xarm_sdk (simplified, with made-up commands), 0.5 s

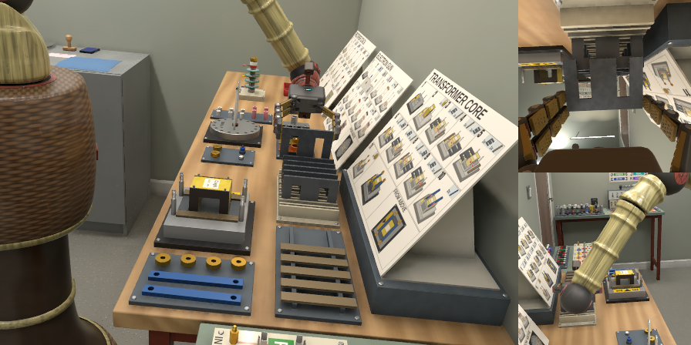R 658 -239 136, -39 -87 -29, 91 -41 0, 119. Base. Camera 113 -1156 498, 39 83 -41, 92 -39 9
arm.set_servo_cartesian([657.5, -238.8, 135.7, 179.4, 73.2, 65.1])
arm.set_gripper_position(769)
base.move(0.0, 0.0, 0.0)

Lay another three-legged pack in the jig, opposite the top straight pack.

arm.set_servo_cartesian([571.4, -315.7, 177.7, 180.3, 52.1, 65.1])
arm.set_gripper_position(706)
base.move(0.1, 0.1, 0.0)
